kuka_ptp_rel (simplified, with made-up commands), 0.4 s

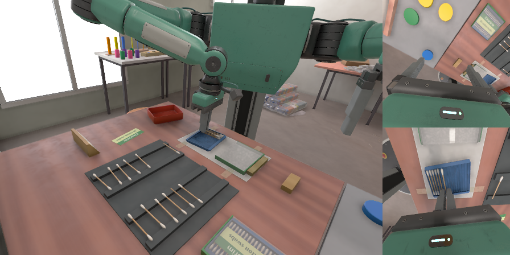R joints 103 28 -112 130 -91 73 25, 385 -87 34, 0 -5 -100, 96 -27 1, 4. L joints 104 47 -89 97 101 -99 51, 598 258 212, 0 0 -100, 0 -100 0, 110. Torso joints 512. Camera 946 56 351, -83 -28 -49, -35 94 6

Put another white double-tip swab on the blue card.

R: PTP_REL {A1 -1.19, A2 -0.29, A3 -0.90, A4 0.31, A5 -1.92, A6 -0.52, A7 1.05}
R: GRIP(6.5)
L: PTP_REL {A1 0.00, A2 0.03, A3 0.00, A4 0.07, A5 -0.01, A6 0.02, A7 0.03}
